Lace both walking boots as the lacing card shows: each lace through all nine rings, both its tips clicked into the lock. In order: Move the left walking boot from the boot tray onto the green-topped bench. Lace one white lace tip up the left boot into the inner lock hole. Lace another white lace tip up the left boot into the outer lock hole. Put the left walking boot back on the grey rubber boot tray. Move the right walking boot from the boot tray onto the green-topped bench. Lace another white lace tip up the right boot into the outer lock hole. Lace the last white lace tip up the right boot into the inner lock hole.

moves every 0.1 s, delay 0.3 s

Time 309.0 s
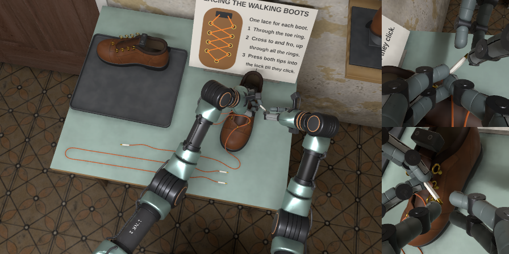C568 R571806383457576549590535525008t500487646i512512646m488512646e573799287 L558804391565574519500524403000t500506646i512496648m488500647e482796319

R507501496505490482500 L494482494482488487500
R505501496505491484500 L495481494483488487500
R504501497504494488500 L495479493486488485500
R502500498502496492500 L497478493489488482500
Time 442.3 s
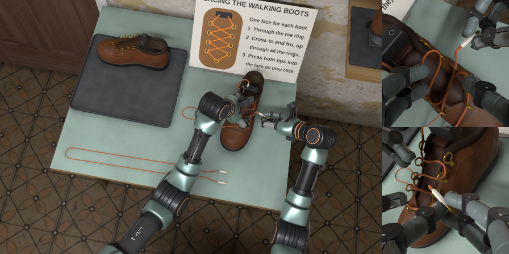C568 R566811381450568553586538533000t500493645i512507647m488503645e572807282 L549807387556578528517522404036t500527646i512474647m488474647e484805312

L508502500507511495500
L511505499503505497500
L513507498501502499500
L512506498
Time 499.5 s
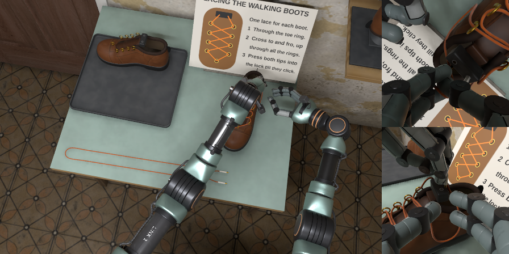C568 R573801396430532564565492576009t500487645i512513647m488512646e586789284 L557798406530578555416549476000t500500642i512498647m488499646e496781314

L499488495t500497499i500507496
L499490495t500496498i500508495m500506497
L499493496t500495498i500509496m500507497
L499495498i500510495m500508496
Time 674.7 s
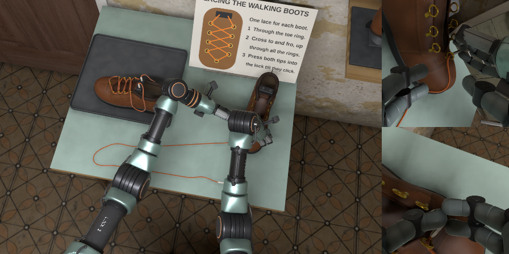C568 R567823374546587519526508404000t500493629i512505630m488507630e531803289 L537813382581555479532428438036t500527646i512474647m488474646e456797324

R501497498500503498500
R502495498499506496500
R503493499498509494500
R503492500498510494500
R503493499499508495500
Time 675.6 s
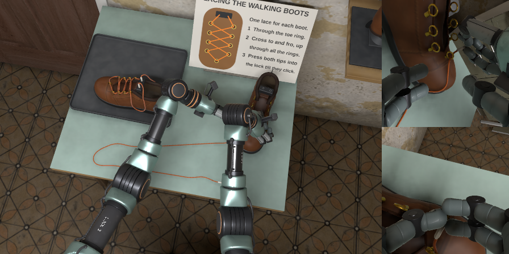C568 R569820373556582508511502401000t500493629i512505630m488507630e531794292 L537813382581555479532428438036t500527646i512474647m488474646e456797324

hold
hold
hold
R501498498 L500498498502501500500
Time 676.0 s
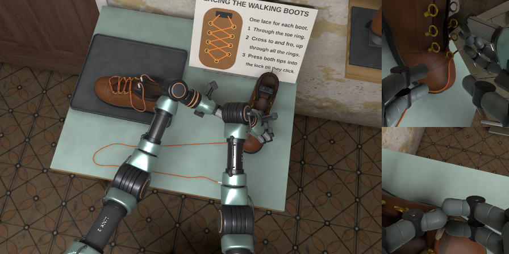C568 R569820374556582508510502401000t500493629i512505630m488506630e532793292 L537813382581555479532428438036t500527646i512474647m488474646e456797324

R503497499 L502498497505503501500
R506495500 L506496496511506501500
R508493500501500501500 L510495495517510502500
R506491498503500505500 L513494495521512503500
R504491496505500510500 L514494495525514504500
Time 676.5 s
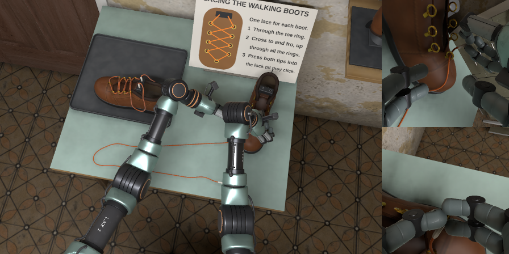C568 R570819374556582508510502401000t500493629i512505630m488506630e533792292 L538812382580556479531432434036t500527646i512474647m488474646e457796324

R501494495508500518500 L514494494526515504500
R499496494511500524500 L515494494527515503500
R498498494512500526500 L515494494526515503500
R497499495512500525500 L515495494526515504500
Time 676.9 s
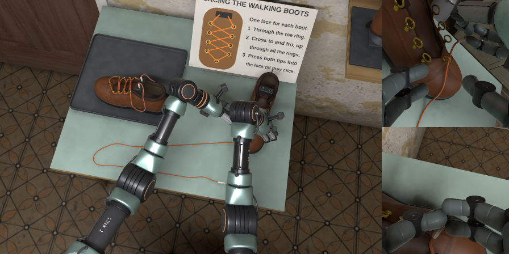C568 R572817374550586511510507401000t500493629i512505630m488506630e535793292 L543811381576563483520453414036t500527646i512474647m488474646e460793322

R497500497510500521500m500497498 L514495494524514504500
R498500497507500516500t500502499i500499499 L514497494522512503500
R498500498504500510500 L513500495516509502500
Rt500501500i500499500m500498499 L513503495510506501500
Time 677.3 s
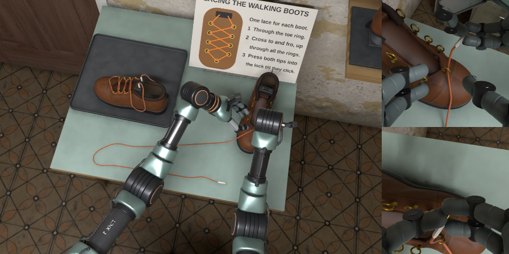C568 R570816372516594530503530405000t500493629i512505630m488506630e545802288 L550809379571571494498493400036t500527646i512474647m488474646e467793318

Ri500500501 L512506495
L512508496
L510507497
L508506496
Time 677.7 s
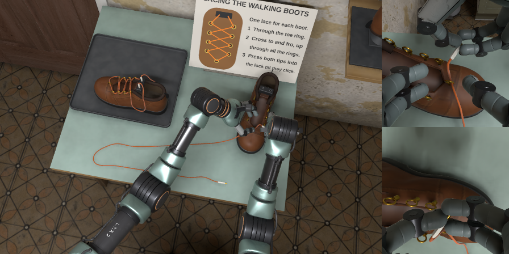C568 R569816372505594535499535406000t500493629i512505629m488506630e548804287 L555810377569572500486514402036t500527646i512474647m488474646e471793315

L505503497
L502501498
hold
hold
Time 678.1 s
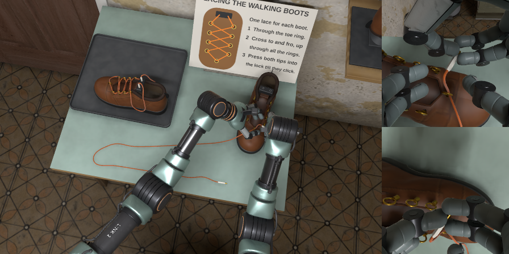C568 R569816372505594535499535406000t500493629i512505630m488506630e548804287 L560813376569572500486513402036t500527646i512474647m488474646e472792314

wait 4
R499498500 L498499499
hold
hold
hold
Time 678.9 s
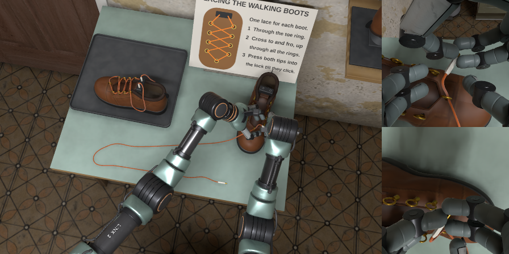C568 R569816372505594535499535406000t500493629i512505630m488506630e548804287 L560813376569572500486513402036t500527646i512474647m488474646e472792314

R499499498
hold
R499499499501499501500 Lt500491500i500508500m500508500
R499500501501497502500 L499499499500498500500t500498500i500501500m500501500
R500500501501495503500 L499499500498497501500t500495498i500504499m500504499
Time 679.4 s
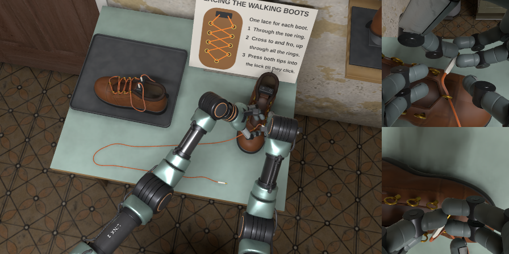C568 R569816372505594535499535406000t500493629i512505630m488506630e548804287 L560814376569572500486513402036t500527646i512474647m488474646e472792314

R499500501501494504500 L499499500497496501500t500494500i500505500m500505500
R500499501501495503500 L498499501498497501500t500495500i500505500m500504500
R500499500 L498500500499498500500m500504501
L498499499499499500500t500496500i500505500m500504500
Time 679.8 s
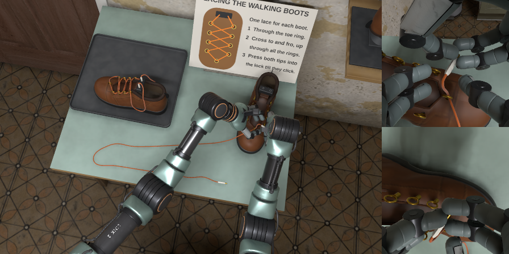C568 R569817373501593536502536407000t500493629i512505630m488506630e549804287 L560814376569573501488512401028t500523645i512477646m488478646e472791314

Lt500496500i500505500m500504500
Lt500495500i500505500m500505500
Lt500495500i500505500m500505500
Lt500496500i500505500m500505500
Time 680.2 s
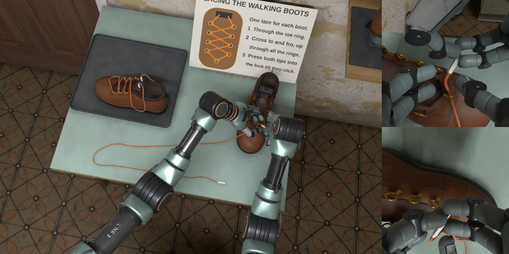C568 R569817373497593537505537407000t500493629i512505630m488506630e551803287 L560814377568573501491510401016t500516645i512484647m488483647e472790315

Lt500495500i500505500m500505500
Lt500495500i500505500m500505500
Lt500495500i500505500m500505500
Lt500495500i500505500m500505500
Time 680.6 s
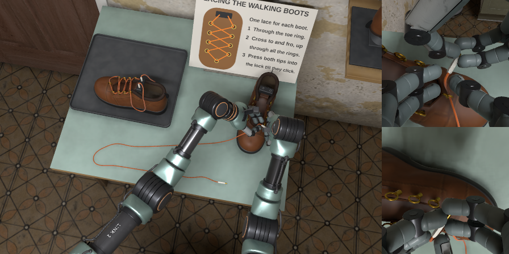C568 R569817373497593537505537407000t500493629i512505630m488506630e551803286 L560814377568573501491509401004t500511645i512489647m488489647e472790315

Rt500500499m500499500 Lt500495500i500506500m500505500
Rt500498500i500502500m500502500 Lt500494499i500507499m500506499
Rt500497500i500503500m500503500 Lt500497499i500503499m500503499
Rt500496500i500505500m500505500 Lt500493497i500507497m500506498
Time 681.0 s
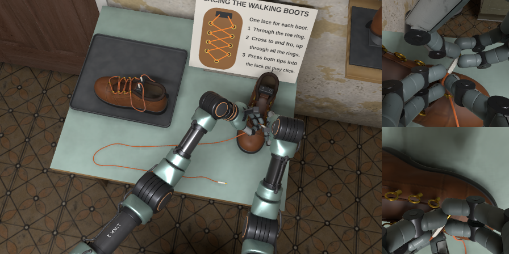C568 R569817373497593537505537407000t500493629i512505630m488506630e551803286 L560814377568573501491509401000t500507646i512493647m488493647e472790315

Rt500496500i500506500
Rt500497500m500503500 Li500506497
Rt500498500
Rm500501500
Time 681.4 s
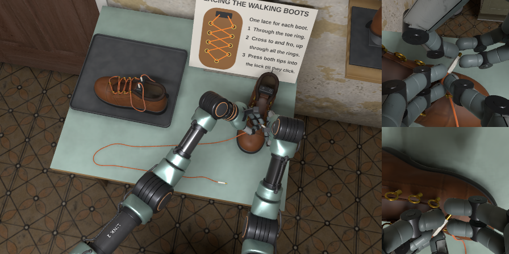C568 R569817373497593537505537407003t500489629i512508630m488510630e551803286 L560814377568573501491509401000t500506647i512494648m488495648e472790315

hold
R500498498 L499498499
R502498497
R507495493
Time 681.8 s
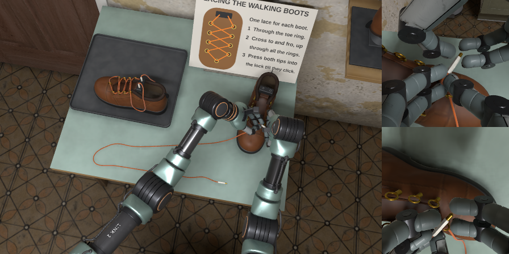C568 R569817373497593537505537407008t500487629i512512630m488512631e551803287 L560814377568573501491509401000t500506647i512494648m488495648e472790315

R512492488
R515489485501495500500
R516488485503488499500 L497498500
R512490488505478499500 L496498502499501499500
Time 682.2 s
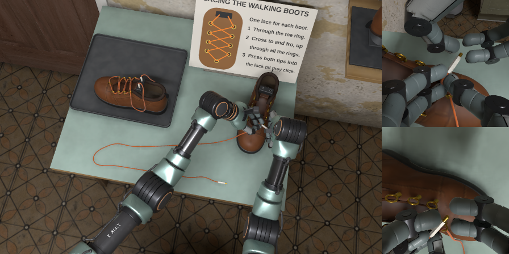C568 R571815372497593537505537407008t500487629i512512630m488512631e552804286 L560814377568573501491509401000t500506647i512494648m488495648e472790315

R506493492508469498500 L495497504498502499500
R501495495512462497500 L496497504
R499495496515460497500
R499493495517460496500 L497499499
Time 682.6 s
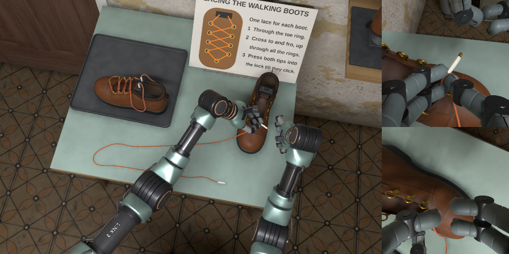C568 R576812366490591540526542413008t500487629i512512630m488512631e558805283 L559813378568573500491508401000t500506647i512494648m488495648e472789316

R500491493519460495500
R499489492521461494500
R499487491523463494500
R499485489525464494500
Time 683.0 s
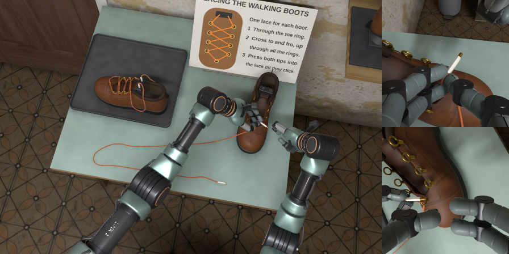C568 R576809364468581548574554459008t500487629i512512630m488512631e568808277 L559813379568573498490508401000t500506647i512494648m488495648e471785317

R500483488527466494500
R500483488527469494500
R501483488526472494500
R500487490520479496500
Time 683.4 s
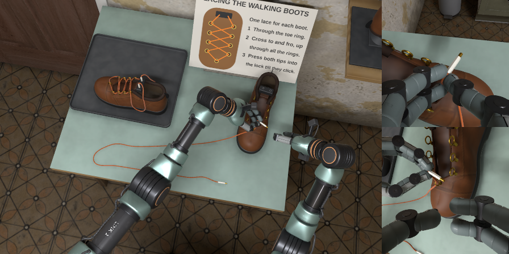C568 R575803361449568553585549519008t500487629i512512630m488512631e575809272 L559813379568573498490508401000t500506647i512494648m488495648e471785317

R500491493513487498500
R499495496507494499500
hold
L498498498
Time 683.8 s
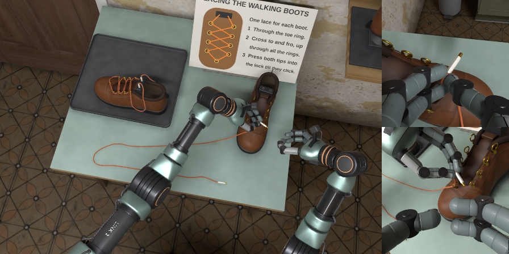C568 R576797357437557553576531557008t500487629i512512630m488512631e580809268 L559813379568573498490508401000t500506647i512494648m488495648e471785317

hold
hold
hold
hold
R498498499
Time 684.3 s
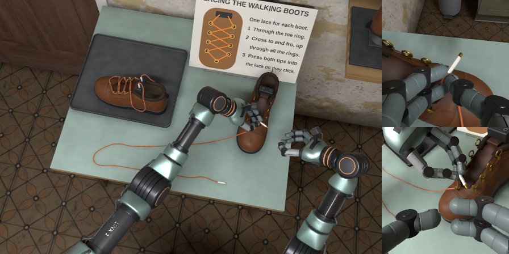C568 R575797357437556554576529559008t500487629i512512630m488512631e580809268 L559813379568573499490508401000t500506647i512494648m488495648e471785317

hold
R498499500
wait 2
Rt500499501i500501501
Rt500492508i500507507m500507507
Rt500475516i500526516m500526516
Rt500454517i500542517m500542517
Rt500449508i500548509m500548509
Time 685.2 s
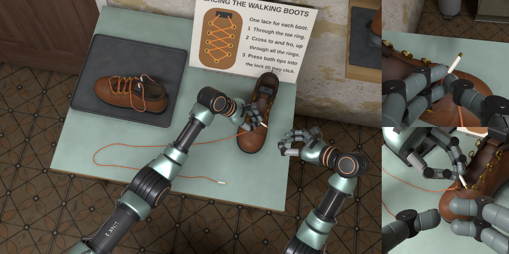C568 R575797357437556554576529559008t500487629i512512630m488512631e580809268 L559813379568573499490508401000t500506647i512494648m488495648e471785317

Ri500534501m500534501
Rt500481497i500520498m500520498
Ri500510498m500511498
Rt500497499
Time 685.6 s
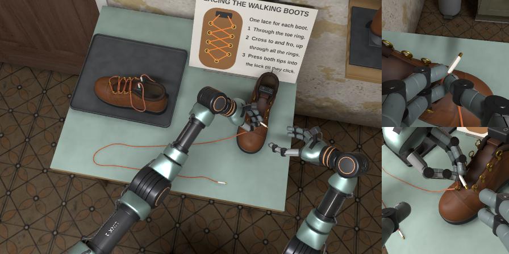C568 R575797357437556554576529559105t500437648i512559649m488559649e580809268 L559813379568573499490508401000t500506647i512494648m488495648e471785317

hold
R498498499t500505500i500496500m500495500
R498496499t500512500i500489500m500488500
R499495499t500512500i500489500
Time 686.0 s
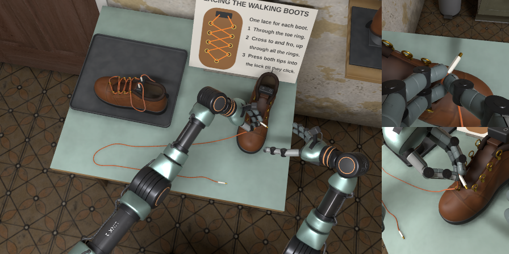C568 R575797357437556554576529559126t500425646i512573647m488574647e580809268 L559813379568573499490508401000t500506647i512494648m488495648e471785317

R499496499t500510499i500490499m500490499
Rt500507499i500490499m500490499
Rt500505500i500490500m500489500
Rt500505500i500488500m500488500
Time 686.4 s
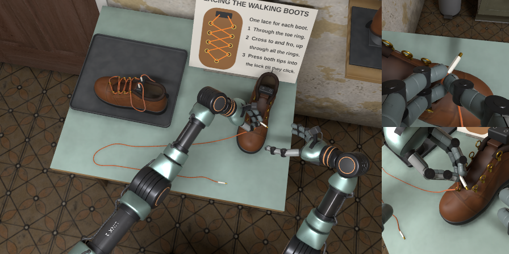C568 R575796357437556554576529559111t500436646i512563647m488564647e580809268 L559813379568573499490508401000t500506647i512494648m488495648e471785317

Rt500506500i500488500m500488500
R498499499t500508500i500489500m500488500
R497499499t500508500i500488500m500488500 L497499498 B500499500
R495499499t500509500i500488500m500488500 L494499498 B501497500
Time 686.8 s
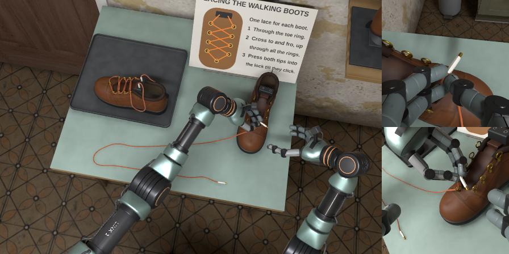C568 R575796357437556554576529559088t500444646i512549647m488549647e580809268 L559813379568573499490508401000t500506647i512494648m488495648e471785317

R493499499500499500500t500509500i500488500m500488500 L492499499 B502495499
R491499500t500509500i500488500m500488500 L490500499 B503493499
R489499500t500510500i500488500m500488500 L489499499 B503491499
R487499499t500512500i500488500m500488500 L486499498 B503490499
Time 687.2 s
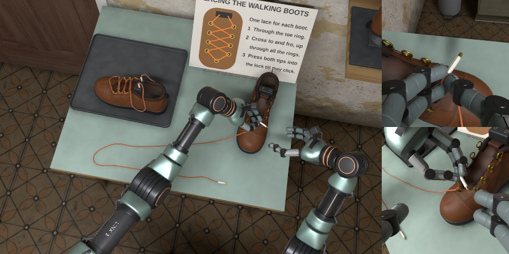C568 R575796357437556554575529559064t500454646i512535647m488535647e581809268 L558813379569573499490508401000t500506647i512494648m488495648e471787317

R485498499t500512500i500487500m500488500 L484498498 B504488498
R484498499t500512500i500492500m500489500 L483499498 B505487498
R482499500t500512500i500494500m500494500 L482499499 B505486498
R482500500500499500500t500512500i500496500m500496500 L481500500 B505485499
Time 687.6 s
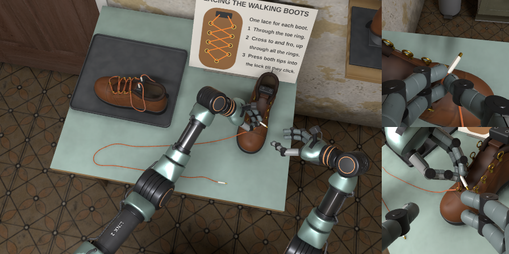C568 R575796357436556553575529559041t500465646i512523647m488523647e582811269 L558813379568573498489508401000t500506647i512494648m488495648e473791317

R480499500t500504500i500498500 L480499499 B505484498
R480498500t500503499i500495499m500496499 L481499499500499500500 B505484498
R480499500t500504500i500499500m500499500 L480499499 B506484498
R481499499t500503499i500498499m500498499 L480499499 B506485498
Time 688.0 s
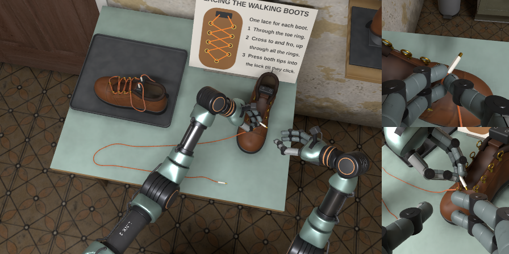C568 R575796357436556553575529559017t500480646i512514647m488513647e585813269 L558813379569573498489508401000t500506647i512494648m488495648e477798317

R481499500t500506498i500497498m500497498 L480499500 B506485498
R483499500500499500500t500501500i500501500m500501500 L482500500 B505486498
R483498499t500503500i500499500m500499500 L483498499 B504486499
R485499499t500504499i500497499m500497499 L485499499 B504488499
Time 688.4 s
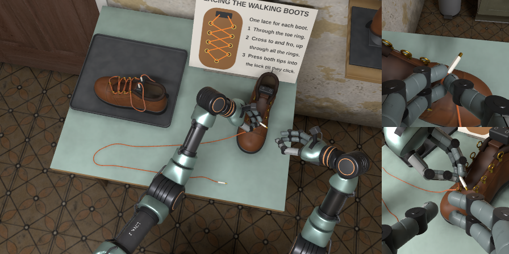C568 R575796356437556554575529559010t500484645i512511647m488511646e587815270 L558813379569573499489508401000t500506647i512494648m488495648e482803317

R486498499t500505498 L486499499499499500500 B504489499
R488499500t500499501i500503501m500503501 L488499499 B503491498
R490499500 L490499499 B502492499
R492499499 L492499499 B502494499
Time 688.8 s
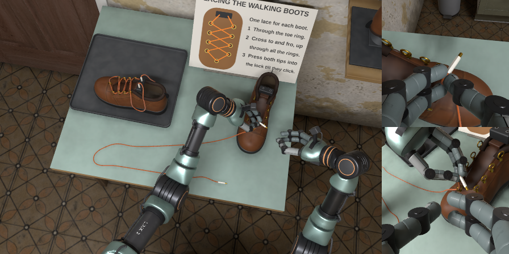C568 R575796356436556554575529559003t500489644i512508645m488508645e589817271 L558813379568573498489508401000t500506647i512494648m488495648e485807317

R494499499 L495498499 B502496500
L497499500
hold
R499498499
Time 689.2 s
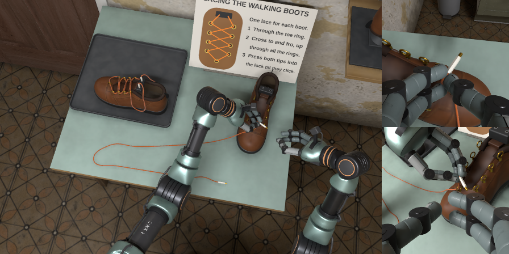C568 R575796356437556554575529559007t500487645i512512647m488512646e590818272 L558813378568573498490507401000t500506647i512494648m488495648e487809317

L499498498
hold
hold
R500503503 L499498499498497503500
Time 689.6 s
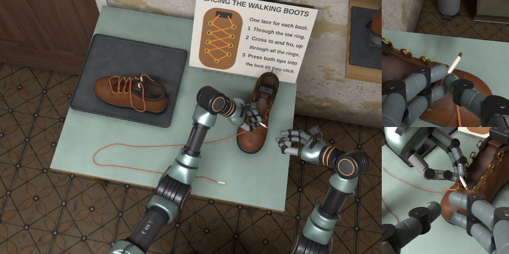C568 R575796356436556554575529559008t500487645i512512647m488512647e590818272 L558813379568573498490507401000t500506647i512494648m488495648e487809318

R501508507 L498497500496493506500
R502515514 L497496500493488511500
R503521519499499500500 L495496500491484515500
R502526521 L495494501489482517500i500506498
